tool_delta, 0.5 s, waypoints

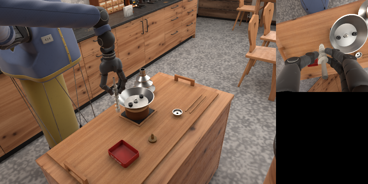R -163 576 901, 1 100 -1, 84 0 55, 16, tips 0 -21 176, 15 17 178, -15 18 178. Base. Camera 863, -4 55 83, 100 8 0

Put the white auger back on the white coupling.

R559638480499500500486t500504498i500497499m500498499 B500500500
